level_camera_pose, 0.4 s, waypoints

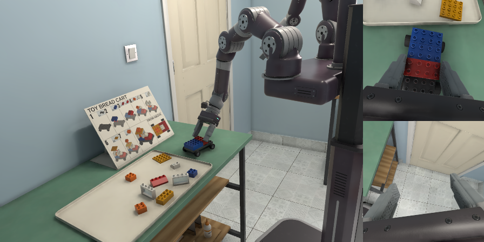R 421 229 1565, -54 73 42, 26 -34 91, 94. L 43 547 1229, -49 76 -42, -66 -1 76, 62. Base. Camera 611, -3 35 94, 100 9 0
R605557641446573542526466591094 L511637557451576458434499576062 B500500500

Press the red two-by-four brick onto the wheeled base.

L511639557451577458434499575052
